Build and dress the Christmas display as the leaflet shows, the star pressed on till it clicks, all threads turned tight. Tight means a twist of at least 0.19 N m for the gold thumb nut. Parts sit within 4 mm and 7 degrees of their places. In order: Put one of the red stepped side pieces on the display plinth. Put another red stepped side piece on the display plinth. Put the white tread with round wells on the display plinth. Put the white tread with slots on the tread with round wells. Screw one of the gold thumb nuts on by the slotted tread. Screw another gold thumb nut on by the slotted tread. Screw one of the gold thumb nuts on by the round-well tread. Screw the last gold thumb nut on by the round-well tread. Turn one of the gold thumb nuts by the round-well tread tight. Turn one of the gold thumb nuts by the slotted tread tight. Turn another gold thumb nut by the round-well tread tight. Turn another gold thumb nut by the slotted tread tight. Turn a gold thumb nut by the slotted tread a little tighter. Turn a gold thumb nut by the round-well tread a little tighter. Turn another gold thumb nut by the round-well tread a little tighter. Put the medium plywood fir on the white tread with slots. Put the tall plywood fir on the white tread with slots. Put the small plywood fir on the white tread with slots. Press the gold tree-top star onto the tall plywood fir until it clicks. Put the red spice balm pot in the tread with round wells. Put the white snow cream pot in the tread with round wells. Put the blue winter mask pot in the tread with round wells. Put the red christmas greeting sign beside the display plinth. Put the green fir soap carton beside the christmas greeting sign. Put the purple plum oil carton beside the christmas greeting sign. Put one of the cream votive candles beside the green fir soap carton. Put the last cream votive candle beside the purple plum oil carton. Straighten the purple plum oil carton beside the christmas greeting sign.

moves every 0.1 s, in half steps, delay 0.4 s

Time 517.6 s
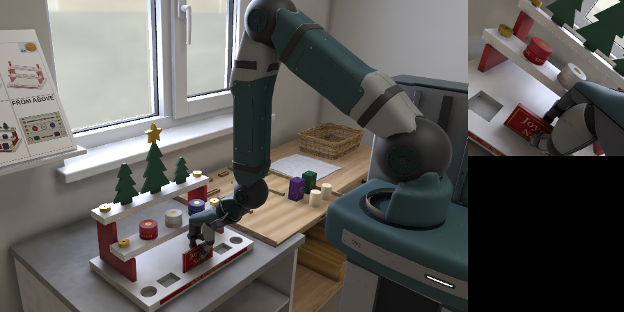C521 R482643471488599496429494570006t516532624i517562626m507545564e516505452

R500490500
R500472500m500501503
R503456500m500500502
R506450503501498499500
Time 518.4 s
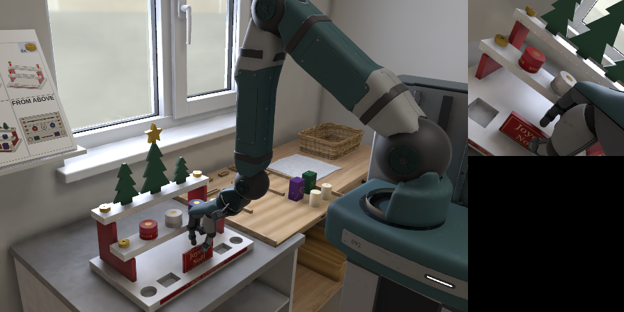C521 R482636471488599496429494570011t516528624i515565626m507544573e519500450

hold
hold
R501500501
hold
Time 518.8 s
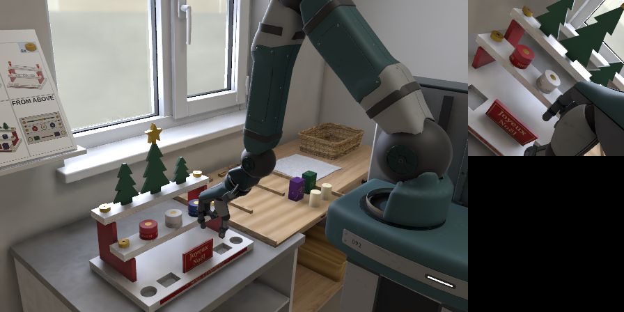C521 R491628475500600499424500565031t515516624i515579626m507544575e529490447

hold
R501500501
hold
hold
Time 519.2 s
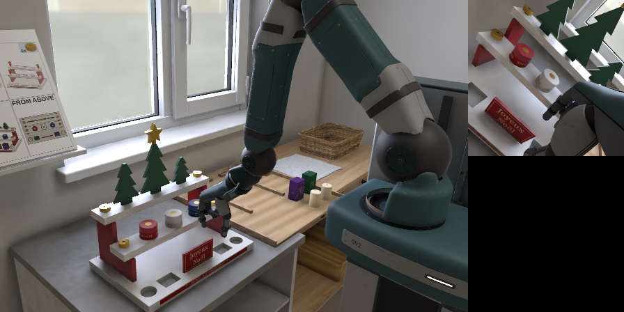C521 R491628475500600500424501565032t516514624i515579626m507544575e529489447

hold
B498500500
B493500500
B485500500
B477500500
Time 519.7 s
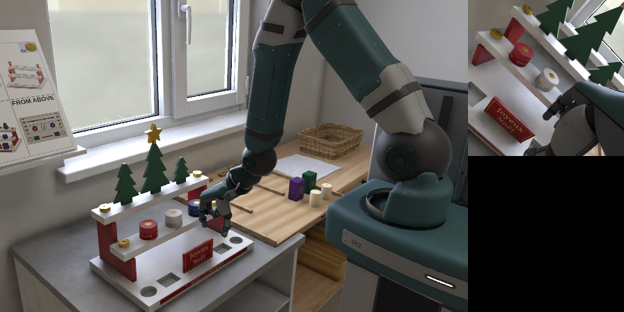C521 R491628475500600500424501565032t516514624i515579626m507544575e529489447

B470500500
B463500500
B456500500
B450500500
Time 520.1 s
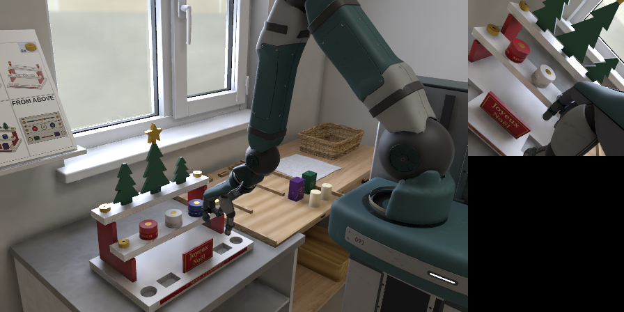C521 R494628478501600500424501565032t516514624i515579626m507544575e532489449

B445500500
B440500500
B436500500
B433500501
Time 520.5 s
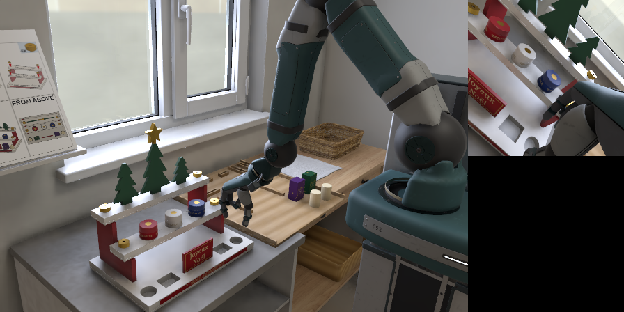C521 R506628490501600500424501565032t516514624i515579626m507544575e543489461

B431500501
B429500500
B429500500
B430500500
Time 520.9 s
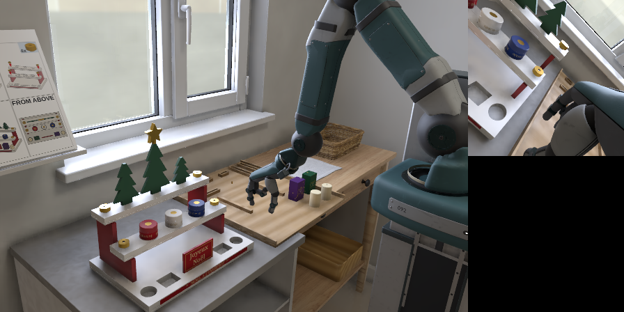C521 R525628509501600500424501565032t516514624i515579626m507544575e561489479

B432500500
B434500500
B436500500
B440500500
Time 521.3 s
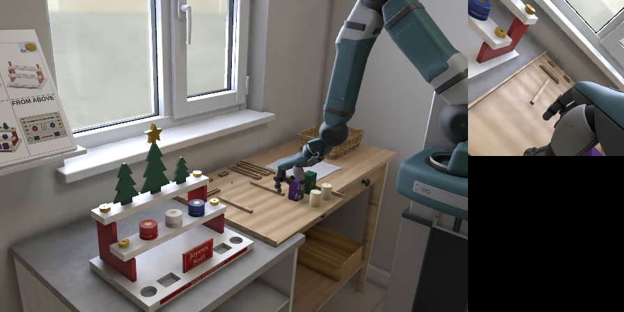C521 R547628531500600500424501565032t516514624i515579626m507544575e583489501

B445500500
B451500501
B457500501
B464500500
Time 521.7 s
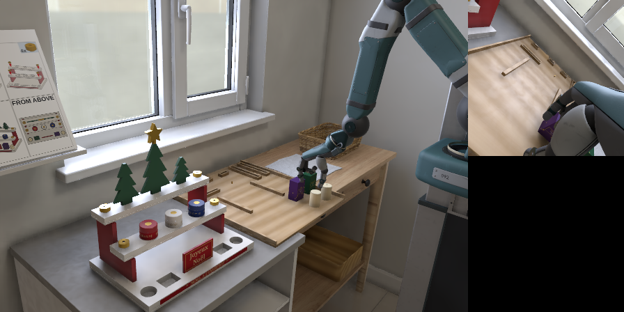C521 R567628552500600500424501565032t516514624i515579626m507544575e603489522

B471500500
B478500500
B485500500
hold
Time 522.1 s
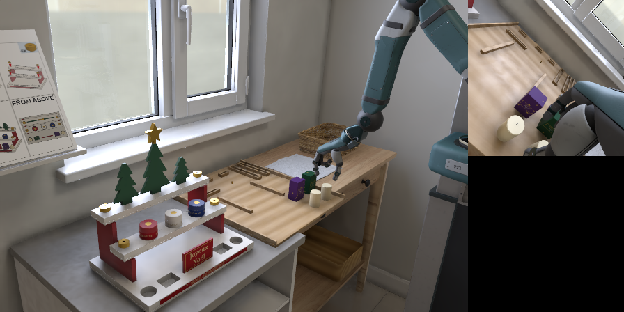C521 R582628567500600500424501565032t516514624i515579626m507544575e619489537

hold
hold
hold
hold
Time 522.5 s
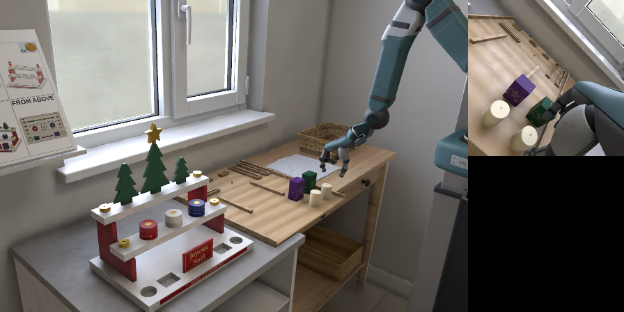C521 R588628573500600499424501565032t516514624i515579626m507544575e626489545

R470500535
R439500569501502499500
R429500581
R436500577500502500500
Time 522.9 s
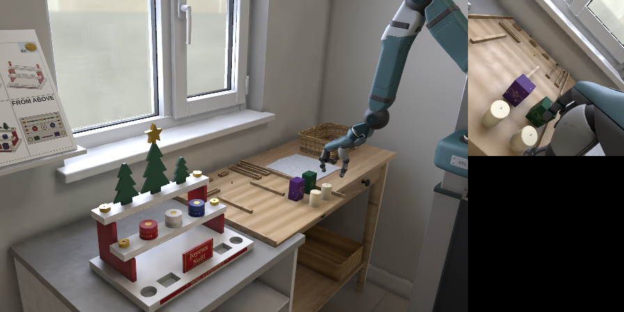C521 R588628573500600500424501565032t516514624i515579626m507544575e626489545

R461498546
R487498515
hold
hold
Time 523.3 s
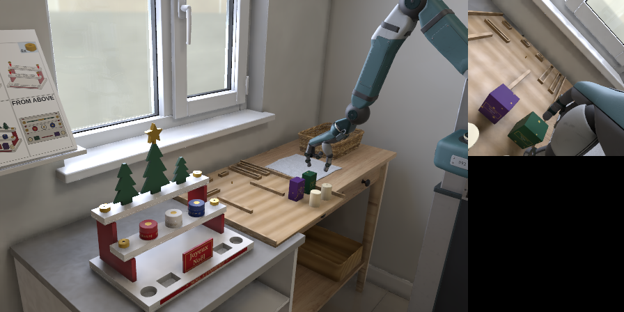C521 R574628588501600500425501566032t516514624i515579626m507544575e623494549

R501526501
R501550501500502500500
R500556500
R501548499
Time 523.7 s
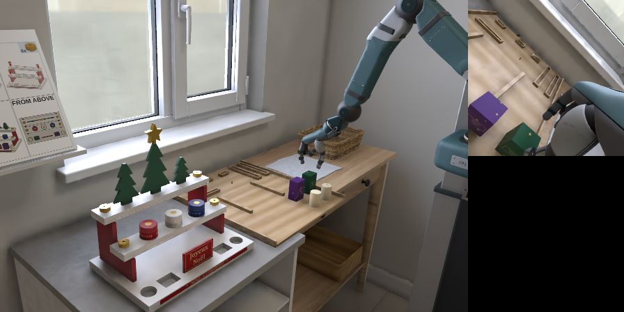C521 R572628590501600500425501566032t516514624i515579626m507544575e623495550

R501528499
hold
hold
Rt500506500i500495500
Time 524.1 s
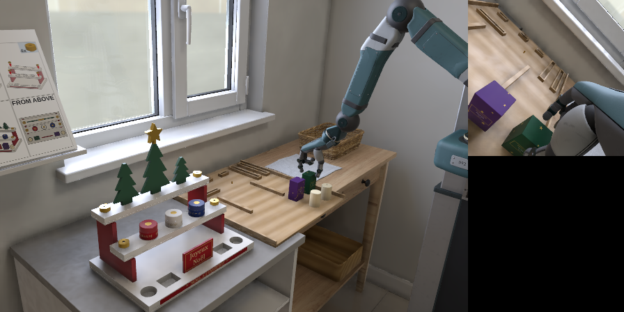C521 R572638591501600500425501567032t516514624i515579626m507544575e619501553

hold
Ri500494500
R500500500500500500500t500504500i500494500
Rt500504500i500494500
Ri500494500
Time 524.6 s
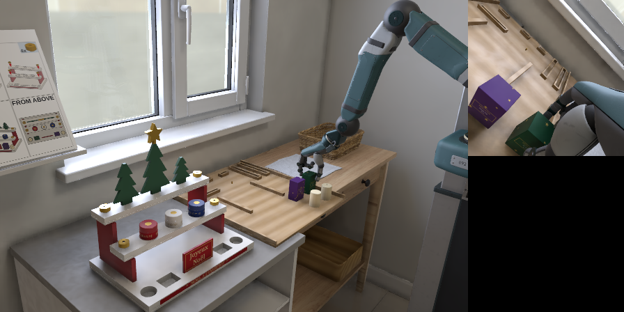C521 R572640591501600500425501567031t516515624i515579626m507544575e618504555

Rt500504500i500494500
Rt499502499i500496499
Rt500507499i501492498m500500498
Rt501512497i502488496m500500497
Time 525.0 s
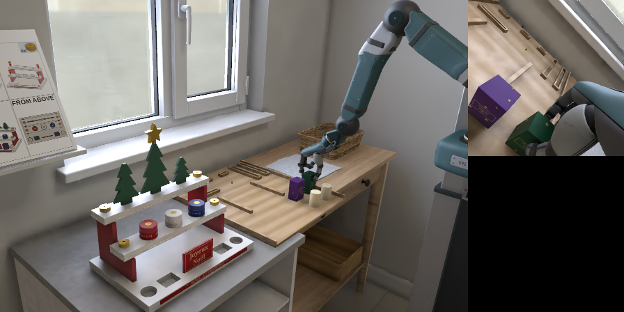C521 R572640591501600500425501567020t516522624i515570626m507544575e618504555

Rt501514497i501488496m500500497
Rt501515497i501487497m500500497
Rt501514497m500500497
Rm500500497
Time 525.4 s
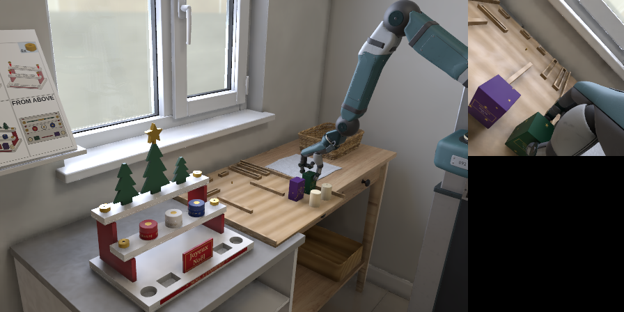C521 R572640591501600500425501567019t515522624i515568626m507544574e618504555

Rm500500497
R500496500
R500478500m500500497
R501456499
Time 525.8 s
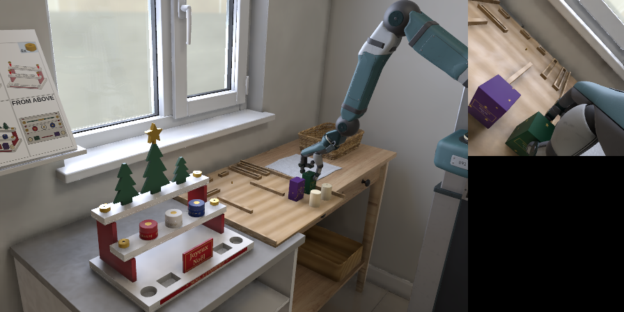C521 R572640591501600500425501567018t516523624i515568625m507544570e618504555

R509434492m500500497
R519420482
R530414471501500501500m500501498
R543422458504500504500
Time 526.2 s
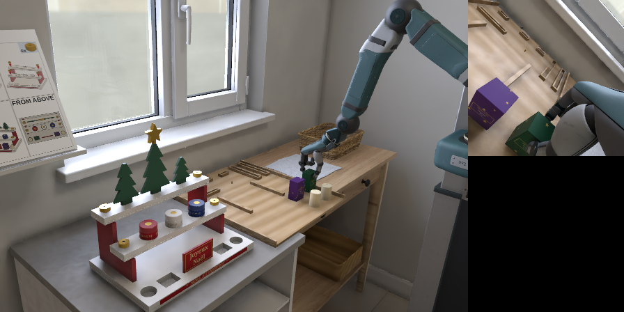C521 R572637591501600500425501567018t516523624i515568626m507544566e618502554

R559448443508500509500
R566476438511500511500
R544494459508500509500
R514500486
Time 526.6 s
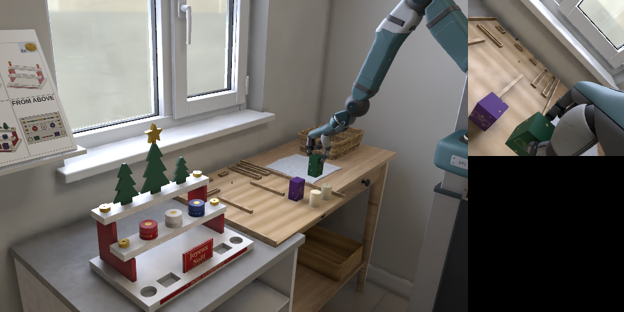C521 R577620586500600501425499567018t516523624i515568626m507545564e627489546

hold
R499500499499500499500
hold
R500500500
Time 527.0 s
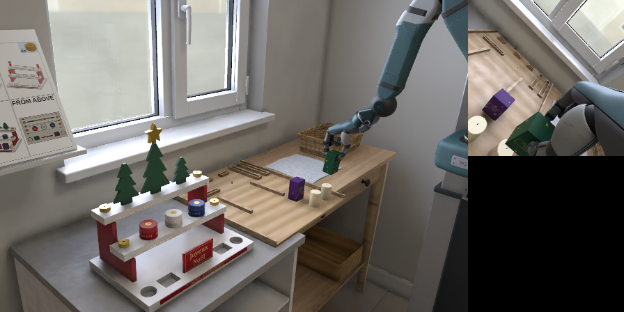C521 R588615576492599507426489566018t516523624i515568626m507545563e635481539

B503500500
B509500500
B516500500
B522500500
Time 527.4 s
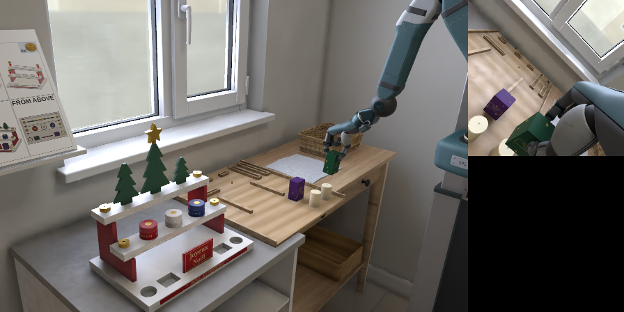C521 R588615576493600507426490566018t516523624i515568626m507545563e635481539

B528500500
B535500500
B540500500
B545500500
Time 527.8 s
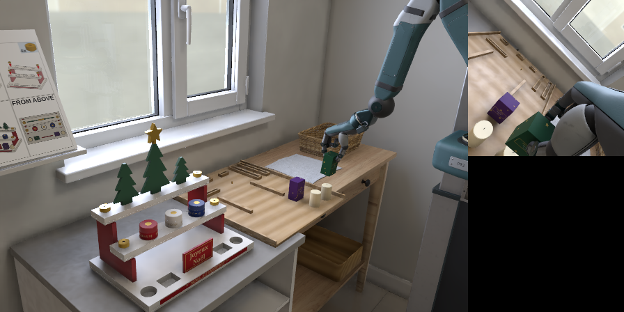C521 R584615572493600507426490566018t516523624i515568626m507545563e632481536

B550500500
B555500500
B559500500
B563500500
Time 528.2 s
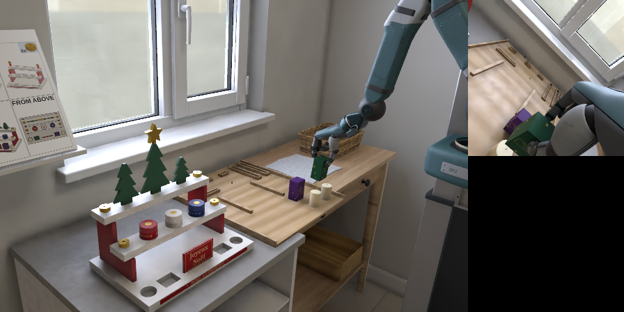C521 R573615561493600507426490566018t516523624i515568626m507545563e622481526

B566500500
B568500500
B570500500
B572500500
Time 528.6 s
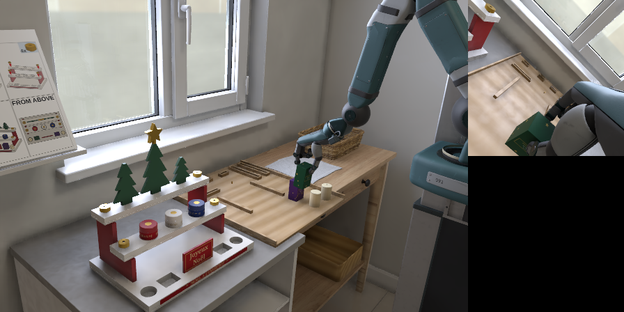C521 R556615543493600507426490566018t516523624i515568626m507545563e605481509

B573500500
Rt500513497m500500499 B572500500
B571500500
B570500500
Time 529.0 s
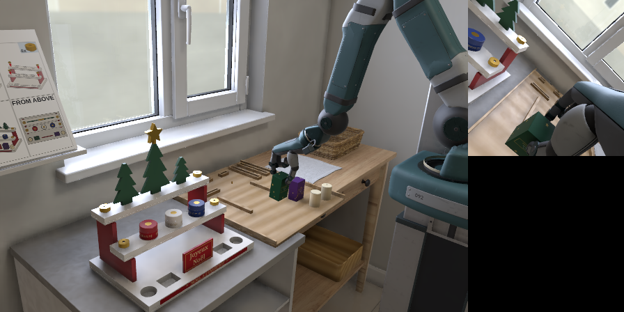C521 R532615519493600507426490566018t516523624i515568626m507545563e579481482

B569500500
B567500500
B565500500
B561500500
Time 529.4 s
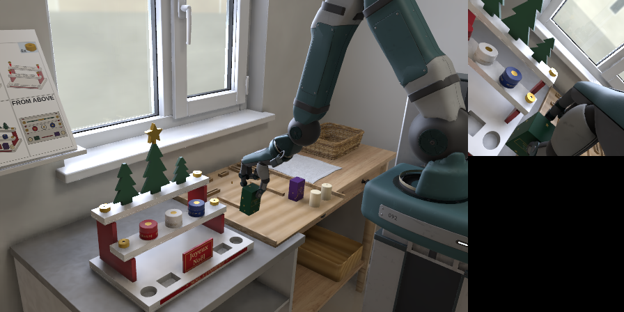C521 R510615497493600507426490566018t515523624i515568626m507545562e557481459

B557500500
B552500500
B548500500
B543500500
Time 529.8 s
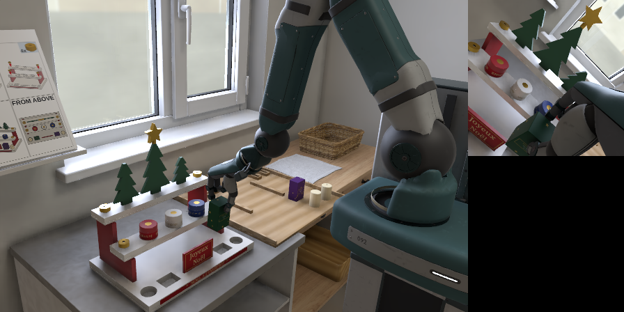C521 R492615478493600507426490566018t515523624i515568626m507545562e541481444

B537500500
B531500500
B525500500
B519500500
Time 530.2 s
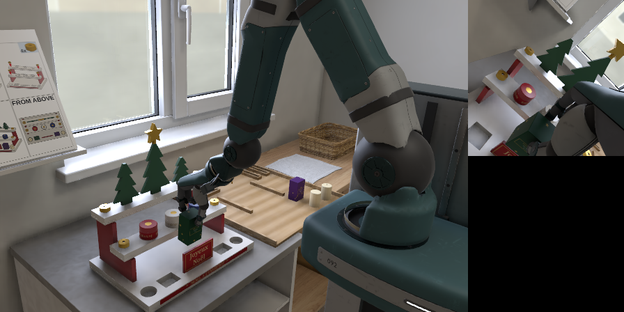C521 R474615461493600507426490566018t515523624i515568626m507545562e522481424

B512500500
B506500500
hold
hold
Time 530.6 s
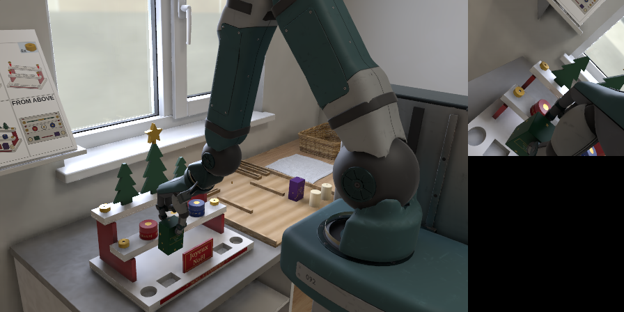C521 R467615453493600507426490566018t515523624i515568626m507545562e515481417

hold
R503542503
R507584507500502500500
R503588509
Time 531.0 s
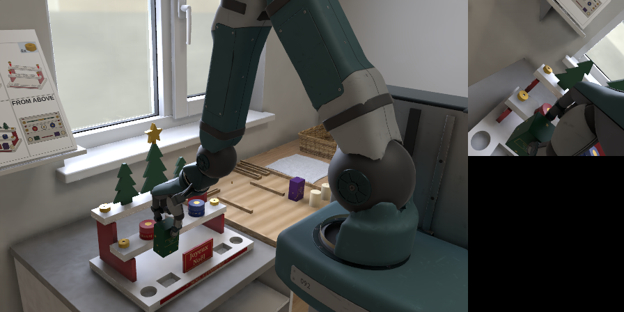C521 R465615452493600507426490566018t515523624i515568626m507545562e512481415

R499568507501500501500
R500542503
R501522501
R500508500
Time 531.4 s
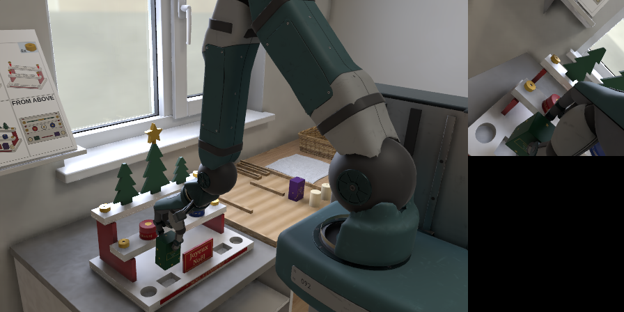C521 R466626453493600507426491567018t515523624i515568626m507545562e506488421

hold
hold
hold
R501502501499500499500
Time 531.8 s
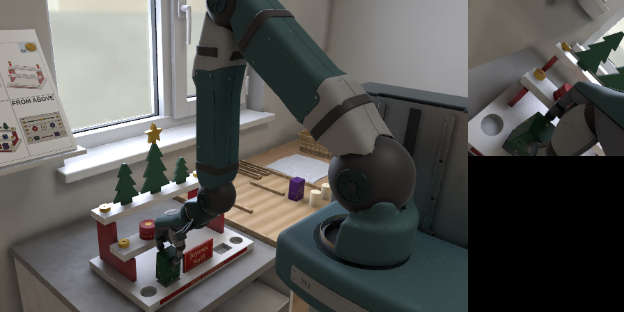C521 R466635454493599508426490567018t515523624i515568626m507545562e499497428

R500504503
R500506500
R500506500
R503504497
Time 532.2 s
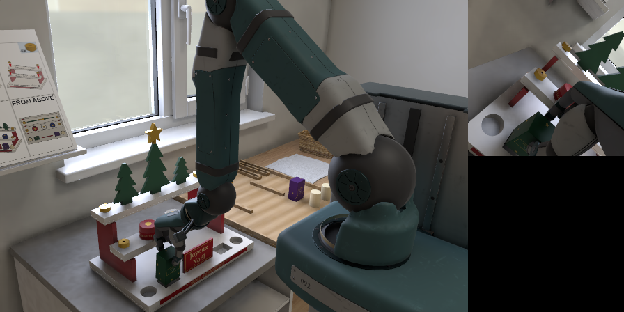C521 R466635453493599507426490567018t515523624i515568626m507545562e499497428

R506502494499500499500
R503502497496500496500
R497500503493500493500
R493502507492500491500
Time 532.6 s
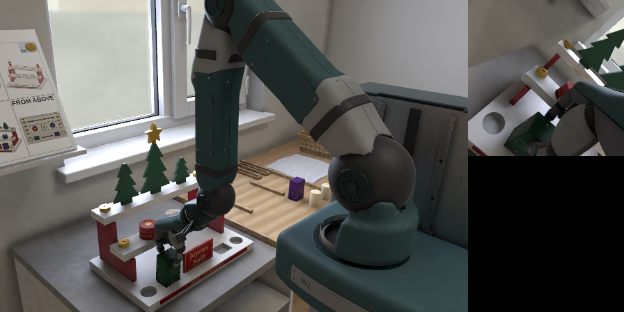C521 R466636454493600507426490567018t515523624i515568626m507545562e499498428

R493502507492500491500
R496502504494500494500
R497504503497500497500
hold
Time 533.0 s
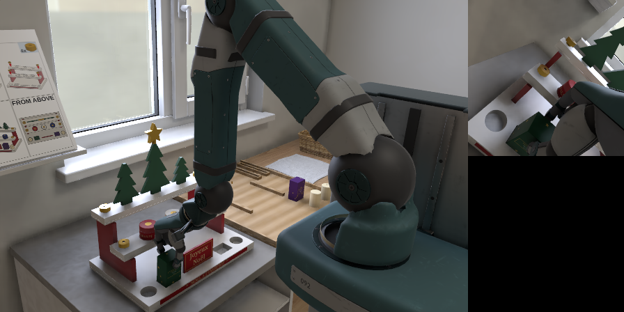C521 R466636453497600504426495567018t515523624i515568626m507545562e499498428

hold
hold
R500504500
R500510500
